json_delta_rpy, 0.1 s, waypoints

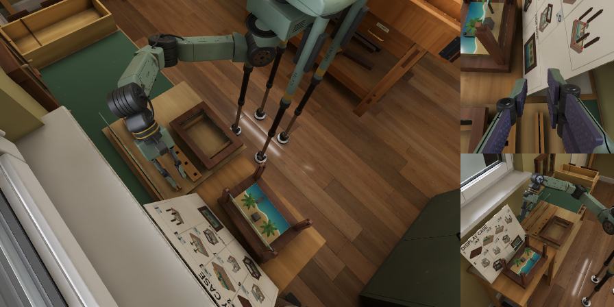R 774 236 204, 1 64 -76, 100 -2 0, 24. Base. Camera 833 483 894, -30 -27 -91, -77 64 7

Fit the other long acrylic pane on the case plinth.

{"arm": {"position": {"x": 20.9, "y": -50.8, "z": -3.4}, "rotation": {"roll": 0.7, "pitch": -0.1, "yaw": 0.3}}, "base": {"forward": 0.0, "left": -0.2, "turn_left": 0.0}}
